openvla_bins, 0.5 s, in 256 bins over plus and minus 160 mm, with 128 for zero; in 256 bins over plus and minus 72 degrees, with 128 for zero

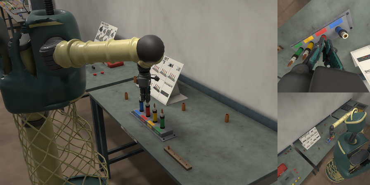R 41 35 1793, 5 90 43, 29 -42 86, 8. Base. Camera 957, -5 -90 -43

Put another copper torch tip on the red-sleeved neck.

130 126 130 130 160 143 0 128 128 128
